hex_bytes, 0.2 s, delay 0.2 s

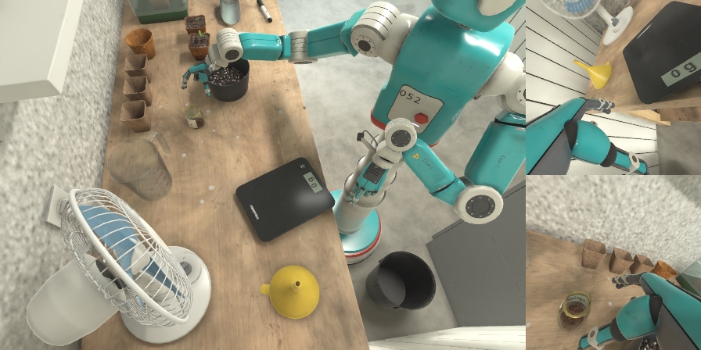R -208 624 598, -22 89 -40, -91 -4 42, 63, tips 10 -8 81, 16 69 82, 4 70 83, -6 27 44, -14 25 40. L 209 657 302, 0 100 0, 60 0 80, 63, tips 10 8 81, 16 -69 82, 4 -70 83, -7 -27 44, -15 -25 40. Camera 738, -3 89 46, 100 3 0

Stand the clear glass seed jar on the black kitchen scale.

80C7FE8087E981A868000800800800800800800800800800800800800800800800800800800800800800000800800800800800800800800800800800800800800800
